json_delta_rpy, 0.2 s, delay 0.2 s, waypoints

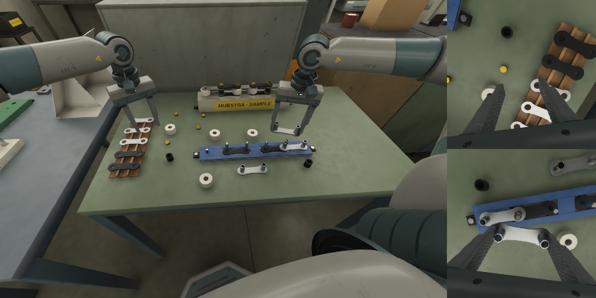R 496 -422 102, 0 -1 -100, 57 82 -1, 92. L 683 59 109, 0 0 -100, -26 97 0, 63. Camera 129 -30 534, 61 -23 -75, -36 -93 0

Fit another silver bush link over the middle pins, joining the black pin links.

{"right": {"position": {"x": 7.3, "y": 81.2, "z": -0.5}, "rotation": {"roll": 0.7, "pitch": 0.3, "yaw": 13.0}, "grip": 0.63}, "left": {"position": {"x": -0.5, "y": -0.1, "z": -0.3}, "rotation": {"roll": 0.0, "pitch": 0.1, "yaw": -0.1}}}
